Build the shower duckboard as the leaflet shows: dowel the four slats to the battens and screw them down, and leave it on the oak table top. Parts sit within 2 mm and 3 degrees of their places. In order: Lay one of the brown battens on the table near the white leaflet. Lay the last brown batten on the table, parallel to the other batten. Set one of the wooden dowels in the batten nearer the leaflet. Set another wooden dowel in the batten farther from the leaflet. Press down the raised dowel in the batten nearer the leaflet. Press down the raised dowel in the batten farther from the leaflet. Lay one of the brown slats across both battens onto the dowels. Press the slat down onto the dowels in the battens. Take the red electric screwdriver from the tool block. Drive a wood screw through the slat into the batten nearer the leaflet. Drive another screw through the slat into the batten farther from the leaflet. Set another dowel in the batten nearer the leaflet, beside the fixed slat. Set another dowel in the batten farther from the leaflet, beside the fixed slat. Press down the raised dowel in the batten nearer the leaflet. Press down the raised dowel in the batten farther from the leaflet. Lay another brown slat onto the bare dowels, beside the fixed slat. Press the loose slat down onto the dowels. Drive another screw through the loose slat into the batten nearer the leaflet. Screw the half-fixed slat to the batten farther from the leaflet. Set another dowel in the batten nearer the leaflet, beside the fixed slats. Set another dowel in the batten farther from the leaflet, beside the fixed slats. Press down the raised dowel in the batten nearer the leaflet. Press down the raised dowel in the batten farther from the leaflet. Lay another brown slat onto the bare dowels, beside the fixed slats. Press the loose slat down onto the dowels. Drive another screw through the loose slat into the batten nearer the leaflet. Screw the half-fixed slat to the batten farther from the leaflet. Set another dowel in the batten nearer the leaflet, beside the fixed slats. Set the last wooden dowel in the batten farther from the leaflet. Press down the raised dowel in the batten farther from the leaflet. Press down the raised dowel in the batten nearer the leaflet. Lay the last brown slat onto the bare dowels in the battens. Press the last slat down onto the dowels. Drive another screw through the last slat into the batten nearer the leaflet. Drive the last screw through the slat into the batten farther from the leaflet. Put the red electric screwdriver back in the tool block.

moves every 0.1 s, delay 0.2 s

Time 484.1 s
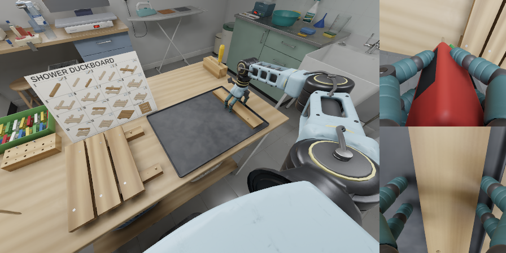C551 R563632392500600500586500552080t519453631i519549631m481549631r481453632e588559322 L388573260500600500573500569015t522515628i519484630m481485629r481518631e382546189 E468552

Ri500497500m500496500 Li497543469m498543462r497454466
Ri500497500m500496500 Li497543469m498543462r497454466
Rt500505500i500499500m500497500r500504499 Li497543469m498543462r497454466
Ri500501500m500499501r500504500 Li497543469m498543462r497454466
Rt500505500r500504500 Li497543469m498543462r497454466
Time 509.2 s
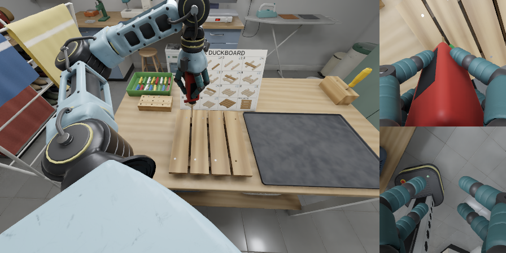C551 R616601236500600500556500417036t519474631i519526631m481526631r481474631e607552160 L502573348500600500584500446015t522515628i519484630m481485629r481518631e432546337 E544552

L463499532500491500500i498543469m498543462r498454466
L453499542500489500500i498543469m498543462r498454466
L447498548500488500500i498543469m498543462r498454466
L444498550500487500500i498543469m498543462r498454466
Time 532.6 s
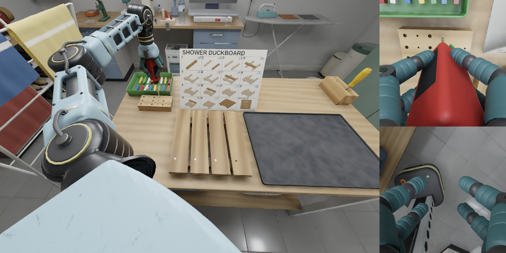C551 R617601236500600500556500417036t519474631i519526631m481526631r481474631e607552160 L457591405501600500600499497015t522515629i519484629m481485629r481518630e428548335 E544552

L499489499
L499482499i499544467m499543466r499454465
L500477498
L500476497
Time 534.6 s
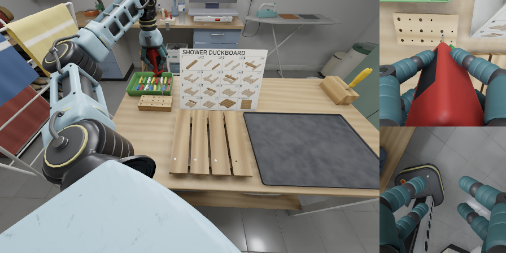C551 R617601236500600500556500417036t519474631i519526631m481526631r481474631e607552160 L466576394501600500600499497015t522515629i519484630m481485629r481518630e426547333 E544552

L548490444
L548493444
L549495444
L549497443
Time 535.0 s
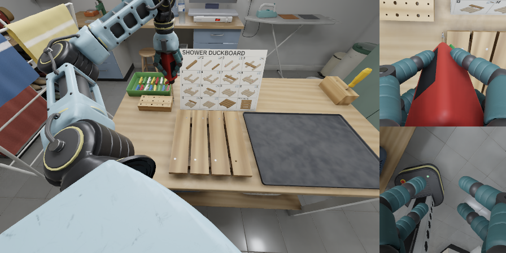C551 R617601236500600500556500417036t519474631i519526631m481526631r481474631e607552160 L483572376500600501600500497015t522515629i519484630m481485629r481518630e425546333 E544552

L549498443
L549499443e527487511
L548499444
L548500444
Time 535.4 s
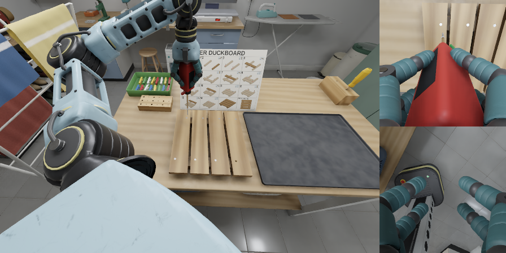C551 R616601236500600500556500417036t519474631i519526631m481526631r481474631e607552160 L502572354500600500600500497015t522515629i519484630m481485629r481518630e434542337 E544552

L548501444t497470481i499544467m499543465r499454465
L548504443i499544467m499543465r499454465
L549505444i499544467m499543465r499454465
L547507445i499544467m499543465r499454465e555487502
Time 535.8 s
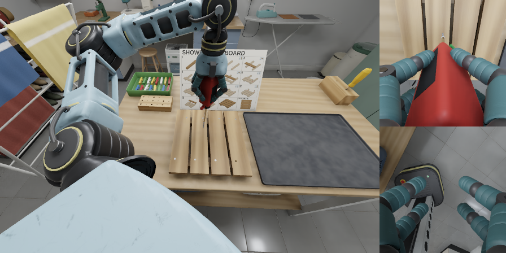C551 R616601236500600500556500417036t519474631i519526631m481526631r481474631e607552160 L519572335500600500600500497015t522515629i519484630m481485629r481518630e448537341 E544552

L545507447i499544467m499543465r499454465e555487498
L540506452i499544467m499543465r499454465
L534505459i499544467m499543465r499454465
L525504470i499544467m499543465r499454465
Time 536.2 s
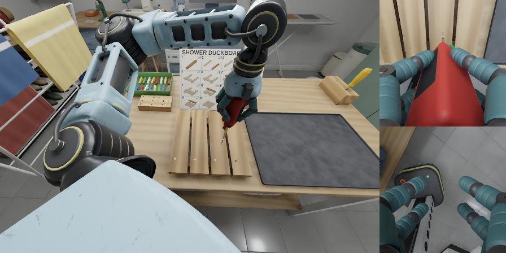C551 R616601236500600500556500417036t519474631i519526631m481526631r481474631e607552160 L536575317500600500600500497015t522515629i519484630m481485629r481518630e467533341 E544552

L517502479i499544467m499543465r499454465
L508501489i499544467m499543465r499454465
L503499495i499544467m499543465r499454465
Li499544467m499543465r499454465
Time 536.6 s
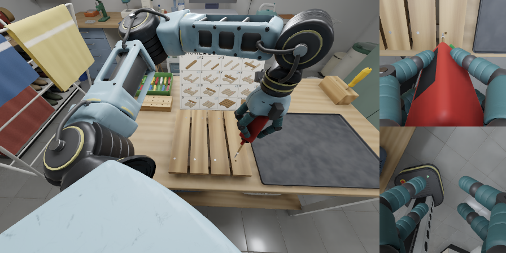C551 R616601236500600500556500417036t519474631i519526631m481526631r481474631e606552160 L545577307500600500600500497015t522515629i519484630m481485629r481518630e476532339 E544552

Li499544467m499543465r499454465
Li499544467m499543465r499454465
Li499543467m499543465r499454465
L498499499i499543467m499543465r499454465
L498501500i499544467m499543465r499454465
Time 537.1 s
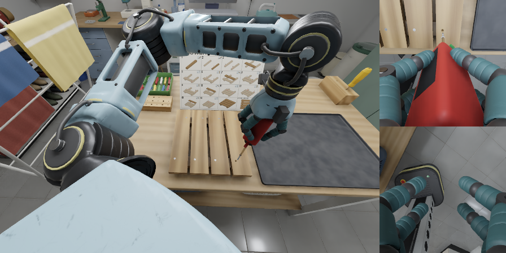C551 R616601236500600500556500417036t519474631i519526631m481526631r481474631e606552160 L546577306501600499600499497015t522515629i519484630m481485629r481518630e477532339 E544552

L498504502i499544467m499543465r499454466
L498506503i499543467m499543465r499454466
L498507503500501500500i499543467m499543465r499454466
L498505502i499543467m499543465r499454465
Li499543468m499543465r499454466
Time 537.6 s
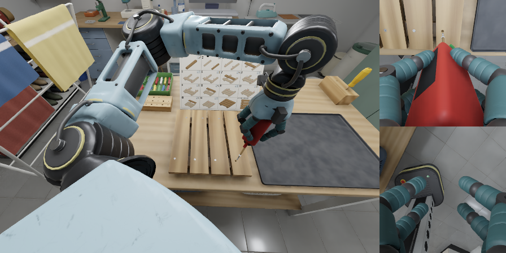C551 R616601236500600500556500417036t519474631i519526631m481526631r481474631e606552160 L545579307501600499600499497015t522515629i519484630m481485629r481518630e476533340 E544552

Li498543468m499543465r499454466
Li498544468m499543465r498454466
Li498544468m499543465r498454466
Li498544468m499543465r498454466
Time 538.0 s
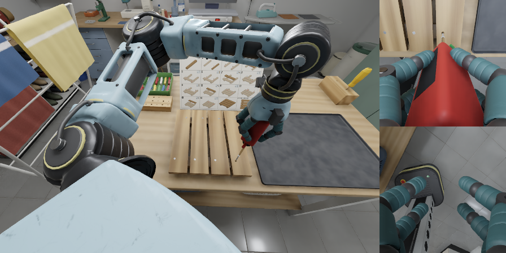C551 R616601236500600500556500417036t519474631i519526631m481526631r481474631e606552160 L545580307501600499600499496015t522515629i519484630m481485629r481518630e476533340 E544552

Li498544467m499543465r498454466
L498499500i498544467m499543465r498454466
L497499500i498544467m499543465r498454466
L497499501i498544467m499543465r498454466
Li498544467m499543465r498454466
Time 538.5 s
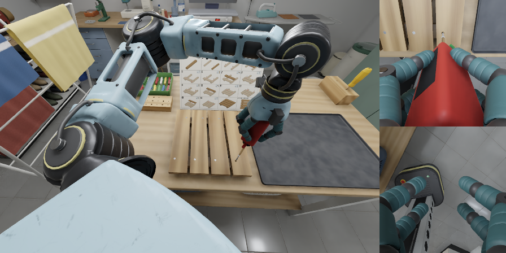C551 R616601236500600500556500417036t519474631i519526631m481526631r481474631e606552160 L545580307501600499600499496015t522515629i519484630m481485629r481518630e476534340 E544552

L498499500i498544467m498543465r498454466
Li498544467m498543465r498454466
Li498544467m498543465r498454466
Li498544467m498543465r498454466
L499500499i498544467m498543465r498454466
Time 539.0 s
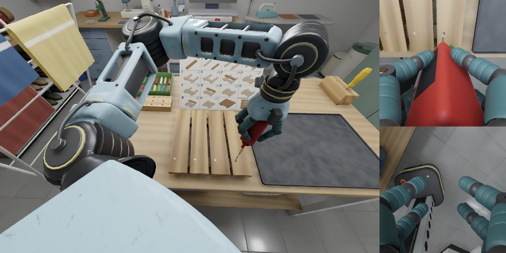C551 R616601236500600500556500417036t519474631i519526631m481526631r481474631e606552160 L545580308501600499600499496015t522515629i519484630m481485629r481518630e475534340 E544552

L500502498i498544467m498543465r498454466
L500505498i498544467m498543465r498454466
L499506499i498544467m498543465r498454466
Li498544467m498543465r498454466
Li498544467m498543465r498454466
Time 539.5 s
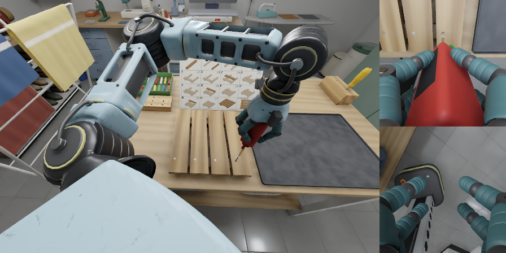C551 R616601236500600500556500417036t519474631i519526631m481526631r481474631e606552160 L545581307501600499600499496015t522515629i519484630m481485629r481518630e476534340 E544552

Li498544467m498543464r498454466
Li498544467m498543464r498454466
Li498544467m498543464r498454466
L499499500i498544467m498543464r498454466
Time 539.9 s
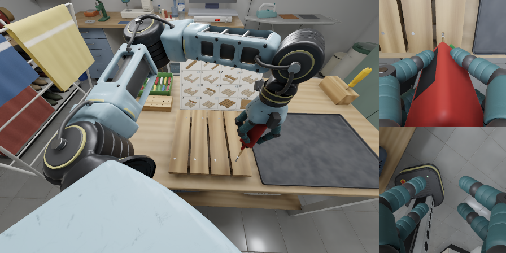C551 R616601236500600500556500417036t519474631i519526631m481526631r481474631e606552160 L545582307501600499600499496015t522515629i519484630m481485629r481518630e476535340 E544552

L498503500i498544467m498543464r498454466
L497508500i498544467m498543464r498454466
L497510500i498544467m498543464r498454466
L497510501i498544467m498543464r498454466
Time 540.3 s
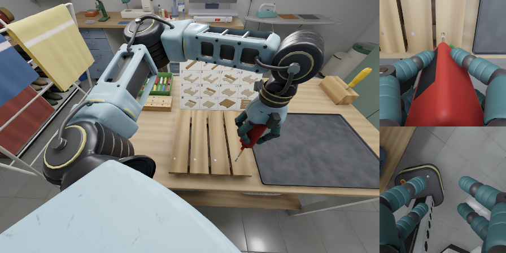C551 R616601236500600500556500417036t519474631i519526631m481526631r481474631e606552160 L545584307501600499600499496015t522515629i519484630m481485629r481518630e476535340 E544552

L498508501i498544467m498543464r498454466
L498507500i498544467m498543464r498454466
L498508500i498543467m498543464r498454466
L499510500i498543467m498543464r498454466
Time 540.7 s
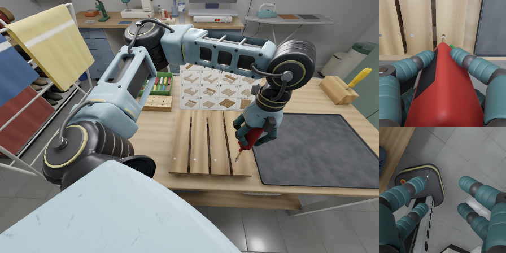C551 R616601236500600500556500417036t519474631i519526631m481526631r481474631e607552160 L545586308501600499600499496015t522515629i519484630m481485629r481518630e475536341 E544552

L499511501499500501500t497470482i498544467m498543465r498454466
L499512501t496470482i500544465m500542467r500454464
hold
L498512501
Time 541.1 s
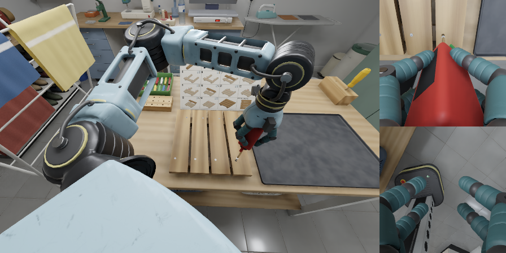C551 R617601236500600501556501417036t519474631i519526631m481526631r481474631e607552161 L546587308501600499600499497015t522515628i519484630m481485629r481518630e476537342 E544552

L498513501
hold
hold
hold
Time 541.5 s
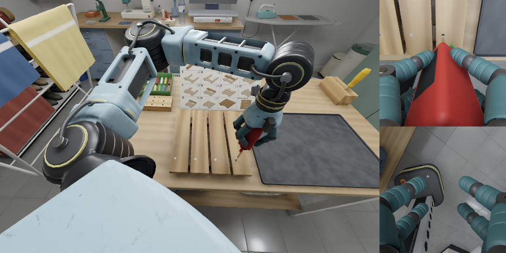C551 R617601237500600500556501417036t519474631i519526631m481526631r481474631e607552161 L546587308501600499600499497015t522515628i519484629m481485629r481518630e476537342 E544552

L498513501
hold
hold
L499513501
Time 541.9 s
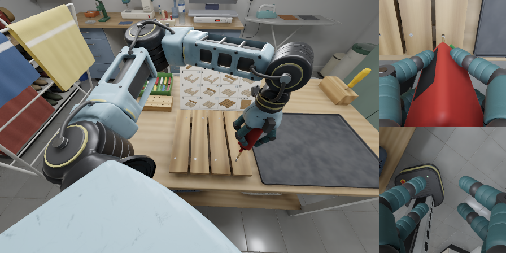C551 R617601236500600501556501417036t519474631i519526631m481526631r481474631e607552161 L546587308501600499600499497015t522515628i519484629m481485629r481518630e476537342 E544552

hold
hold
L498513501
hold
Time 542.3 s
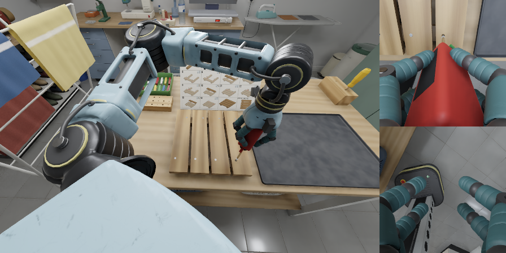C551 R617601237500600501556501417036t519474631i519526631m481526631r481474631e607552161 L546588308501600499600499497015t522515628i519484629m481485629r481518630e476537342 E544552

hold
L498513501
hold
hold
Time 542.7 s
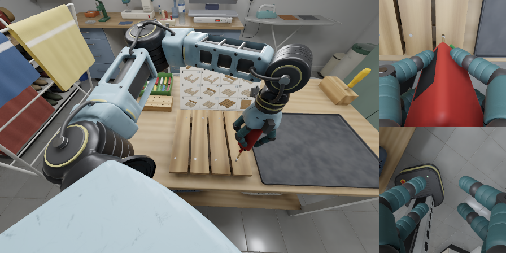C551 R617601237500600501556501417036t519474631i519526631m481526631r481474631e607552161 L546588308501600499600499497015t522515628i519484629m481485629r481518630e476537342 E544552

L499513501
hold
hold
L498513501
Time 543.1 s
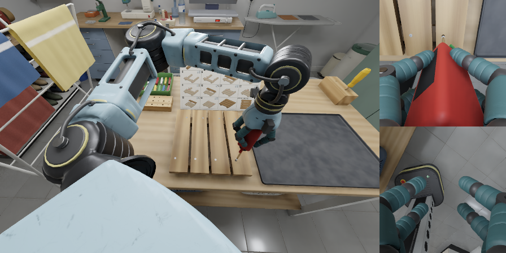C551 R617601237500600501556501417036t519474631i519526631m481526631r481474631e607552161 L546588308501600499600499498015t522515628i519484629m481485629r481518630e476538342 E544552

hold
L498513501
hold
L498513501
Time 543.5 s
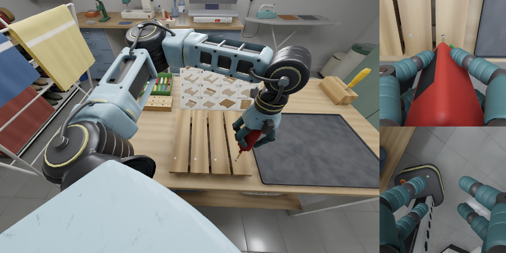C551 R617601237500600501556501417036t519474631i519526631m481526631r481474631e607552161 L546589308501600499600499498015t522515628i519484630m481485629r481518630e476538342 E544552

hold
L498513501
hold
L499513501
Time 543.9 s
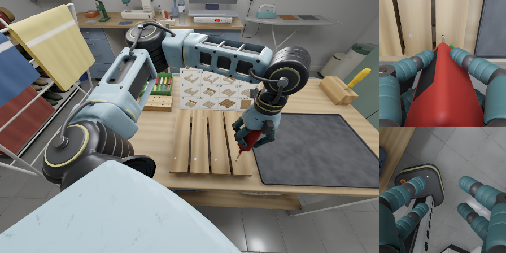C551 R617601237500600501556501417036t519474631i519526631m481526631r481474631e607552161 L546589308501600499600499498015t522515628i519484630m481485629r481518630e476538342 E544552

hold
L498513500
L498513500
L498513501
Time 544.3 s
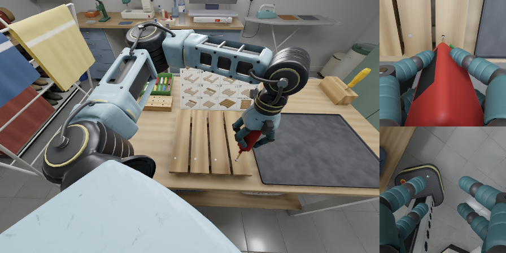C551 R617601237500600501556501417036t519474631i519526631m481526631r481474631e607552161 L546589308501600499600499498015t522515628i519484630m481485629r481518630e476538342 E544552

L498513501
L498514501
hold
hold
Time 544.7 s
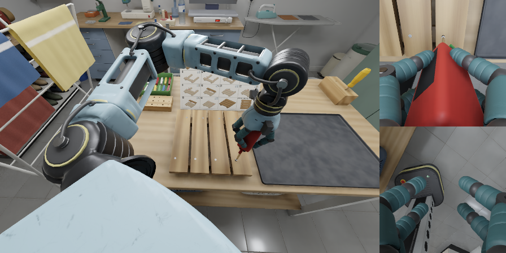C551 R617601237500600501556501417036t519474631i519526631m481526631r481474631e607552161 L546590308501600499600499498015t522515628i519484630m481485629r481518630e476538342 E544552

hold
hold
hold
hold
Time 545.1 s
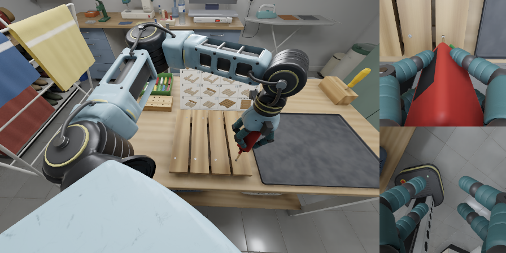C551 R617601237500600501556501417036t519474631i519526631m481526631r481474631e607552161 L546590308501600499600499498015t522515628i519484630m481485629r481518630e476538342 E544552

hold
hold
hold
hold
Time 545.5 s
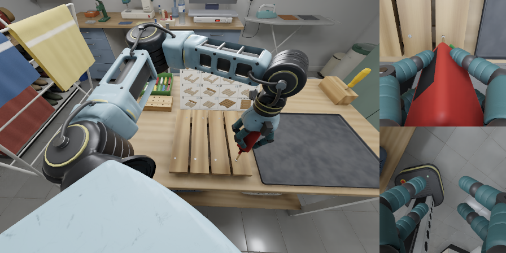C551 R617601236500600500556501417036t519474631i519526631m481526631r481474631e607552161 L546590308501600499600499498015t522515628i519484630m481485629r481518630e476539342 E544552

hold
L498511500
L498512500
hold
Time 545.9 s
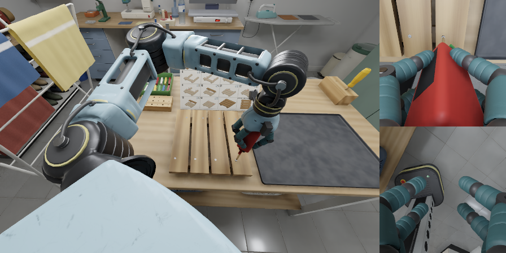C551 R617601236500600500556501417036t519474631i519526631m481526631r481474631e607552161 L545591308501600499600499498015t522515628i519484630m481485629r481518630e476539342 E544552

L498512501
hold
L498512501
hold
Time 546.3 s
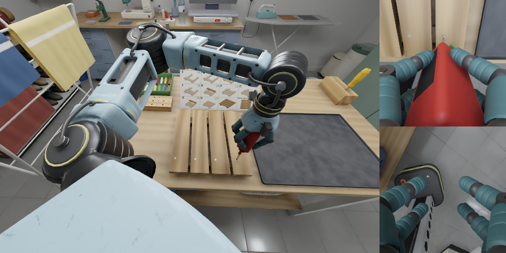C551 R617601236500600501556501417036t519474631i519526631m481526631r481474631e607552161 L546591308501600499600499498015t522515628i519484630m481485629r481518630e476539342 E544552

L498513501
hold
hold
L499513501
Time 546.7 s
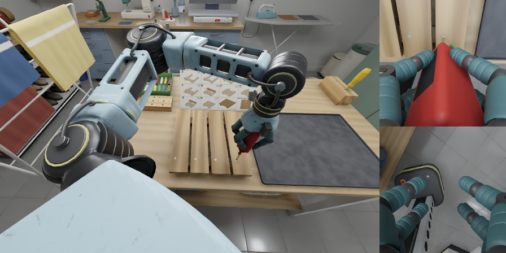C551 R617601237500600501556501417036t519474631i519526631m481526631r481474631e607552161 L546591308501600499600499498015t522515628i519484630m481485629r481518630e476539342 E544552

hold
hold
L498513500
hold
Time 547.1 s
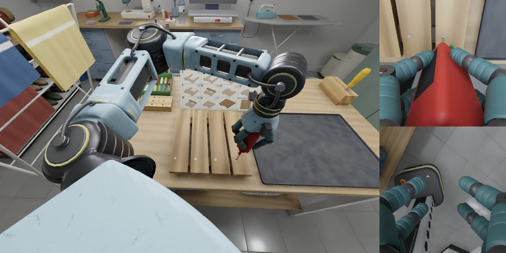C551 R617601237500600501556501417036t519474631i519526631m481526631r481474631e607552161 L546592308501600499600499498015t522515628i519484630m481485629r481518630e476539342 E544552

L498513501
L498514501
hold
hold
L499515501
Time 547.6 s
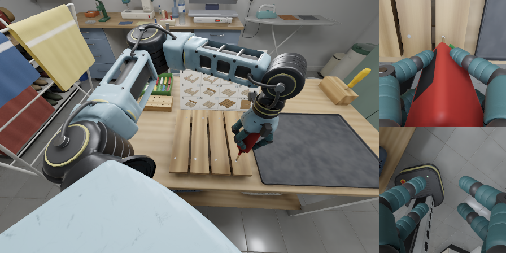C551 R617601237500600501556501417036t519474631i519526631m481526631r481474631e607552161 L546592308502600499600498499015t522515628i519484630m481486629r481518630e476539342 E544552

hold
hold
L498516501
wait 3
L499507502
L498498502e500496499
L496487504e496491499
L491478508500504501500
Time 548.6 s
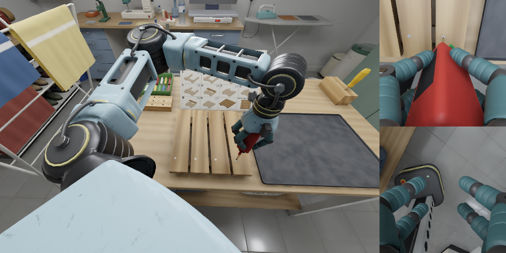C551 R617601237500600501556501417036t519474631i519526631m481526631r481474631e607552161 L546591308501600499600499499015t522515628i519484630m481485629r481518630e476539342 E544552

L480473519500507500500
L469476532500509500500
L461482546500511500500
L457486554500513500500
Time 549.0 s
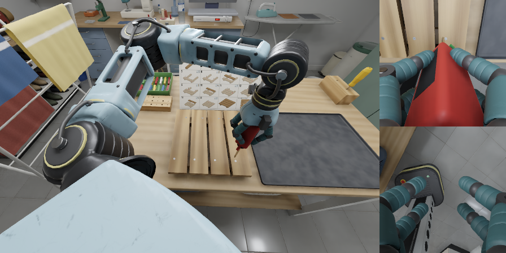C551 R616601236500600500556501417036t519474631i519526631m481526631r481474631e606552160 L541585312500600499600499493015t522515629i519484630m481485629r481518630e468536342 E544552

L456491558500513500500
L456495558501513501500
L455498557501513501500
L455499557501513501500
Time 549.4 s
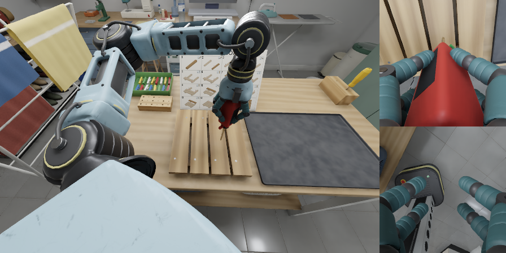C551 R616601236500600500556500417036t519474631i519526631m481526631r481474631e607552160 L529581328501600498598499480015t522515629i519484630m481485629r481518630e454539342 E544552

L455499556500513501500e466508491
L457499555501512500500e472506491
L462499549501511500500e478504492
L468499541501509500500
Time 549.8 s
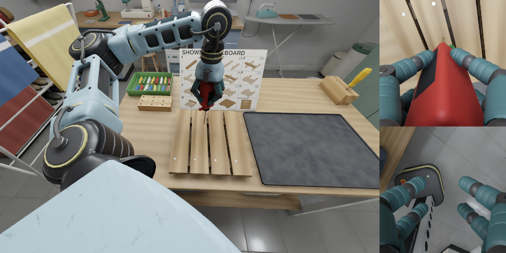C551 R616601236500600500556500417036t519474631i519526631m481526631r481474631e607552160 L514580348500600498594499465015t522515629i519484630m481485629r481518630e440543340 E544552

L476499530501507501500
L483499520501505501500
L490499510
hold
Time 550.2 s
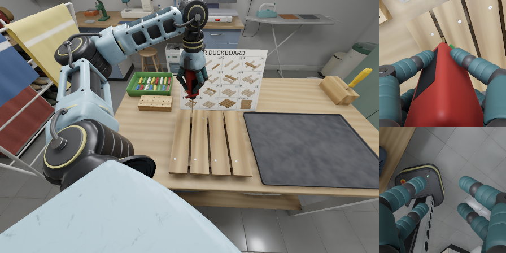C551 R617601236500600500556500417036t519474631i519526631m481526631r481474631e607552160 L501580364500600498589499454015t522515629i519484630m481485629r481518630e433545337 E544552

hold
hold
L500498499
hold
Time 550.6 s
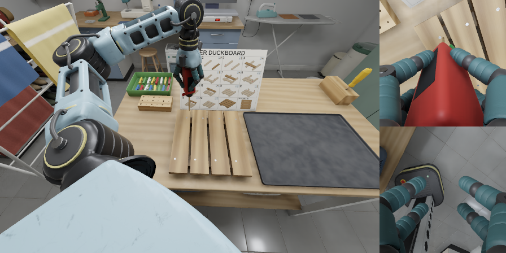C551 R616601236500600500556500417036t519474631i519526631m481526631r481474631e607552160 L500580366500600498588500452015t522515629i519484630m481485629r481518630e432545337 E544552

B501498500
B504494501
B507490501
B510486501
B512481502
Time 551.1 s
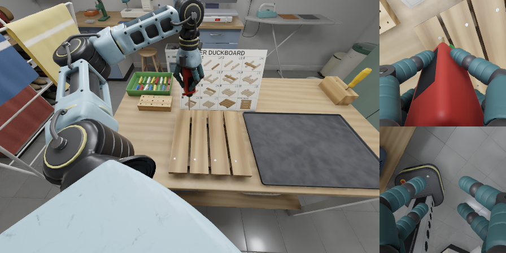C551 R617601236500600500556500417036t519474631i519526631m481526631r481474631e609552160 L500580367500600498588499452015t522515629i519484630m481485629r481518630e434545336 E544552

B515477503
B518474503
B520470503
L500499499 B523466503
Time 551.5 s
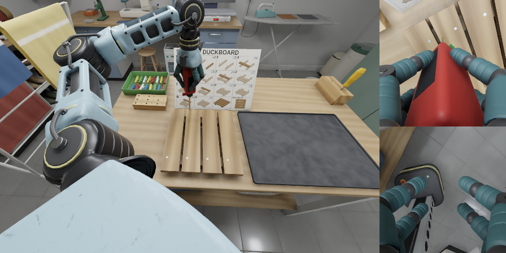C551 R617601236500600500556500417036t519474631i519526631m481526631r481474631e609552160 L500580367500600499588500452015t522515629i519484630m481485629r481518630e435545336 E544552

B525463503
B527460504
B529457505
Li500544467r500454465 B532453505
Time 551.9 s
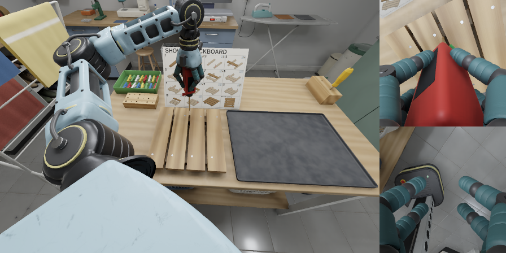C551 R617601236500600500556500417036t519474631i519526631m481526631r481474631e610552159 L500581367500600498588499452015t522515629i519484630m481485629r481518630e435545336 E544552

B533451505
B535448505
B536446505
B538444506
